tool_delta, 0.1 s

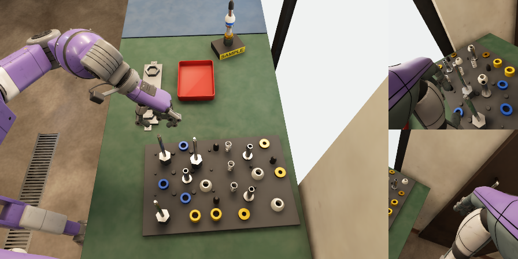R -193 424 20, 0 100 0, 99 0 -17, 96, tips 15 -12 123, 21 106 124, 4 106 125, -13 107 122. L -118 632 384, -1 98 -20, -100 0 6, 27, tips 16 -17 107, 16 -75 107, 6 -43 74, -10 -40 66. Base. Camera 806, -3 86 51, 100 4 0

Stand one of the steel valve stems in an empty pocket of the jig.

R500500500 L487500529500504498501t500500500i500498501m500500500r500500500 B500500500
